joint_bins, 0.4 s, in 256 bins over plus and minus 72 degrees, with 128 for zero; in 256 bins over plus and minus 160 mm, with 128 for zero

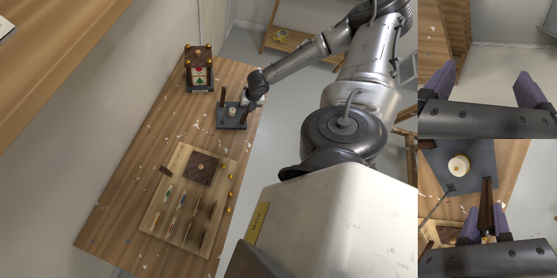R joints 64 98 -114 120 63 -46 -84, 220 -510 186, 0 0 -100, -89 -45 0, 21. L joints 76 101 -103 122 77 -66 24, 279 518 287, 0 0 -100, 0 100 0, 94. Torso joints 618. Base. Head -62 68. Camera 186 -50 861, 17 -33 -93, -89 -46 0

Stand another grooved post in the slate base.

126 125 126 125 127 132 129 0 128 128 128 128 128 128 128 255 128 128 128 128 128 128
